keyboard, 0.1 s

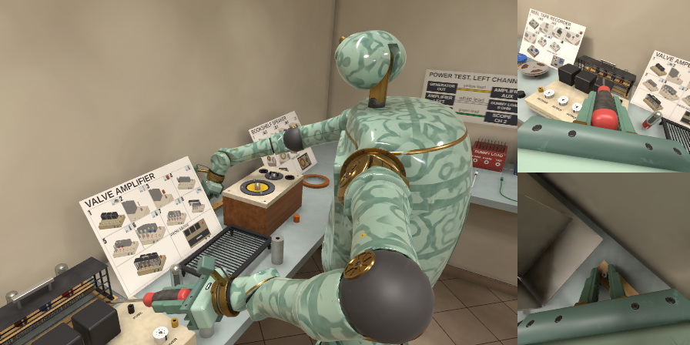R -221 700 1272, -41 89 -17, -36 2 93, 17. L -179 506 554, -92 30 26, 27 -1 96, 29. Base. Camera 735, 0 40 92, 100 0 0

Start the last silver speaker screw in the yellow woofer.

R> x10 L> x28
